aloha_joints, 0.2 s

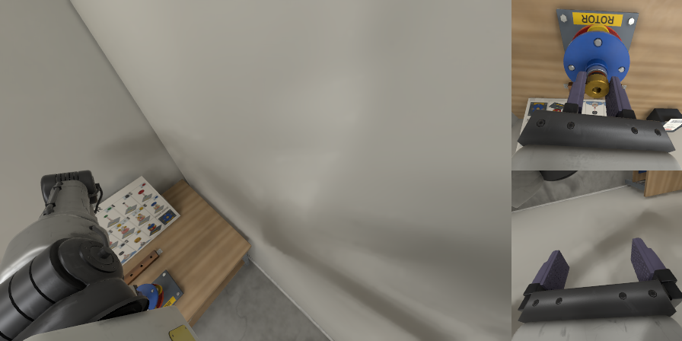R joints 151 53 -88 136 -28 96 -92, 189 -193 792, 0 0 -100, 0 100 0, 94. L joints 6 69 -126 126 -31 -63 -159, -109 340 180, 0 0 -100, -99 14 0, 31. Torso joints 702. Base. Camera 213 47 959, 41 37 -83, 67 -74 0
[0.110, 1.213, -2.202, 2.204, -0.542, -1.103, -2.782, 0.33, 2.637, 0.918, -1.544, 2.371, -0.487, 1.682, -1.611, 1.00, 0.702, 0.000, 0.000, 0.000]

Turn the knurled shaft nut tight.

[0.111, 1.212, -2.203, 2.204, -0.541, -1.105, -2.791, 0.25, 2.637, 0.918, -1.544, 2.372, -0.487, 1.681, -1.611, 1.00, 0.702, 0.000, 0.000, 0.000]
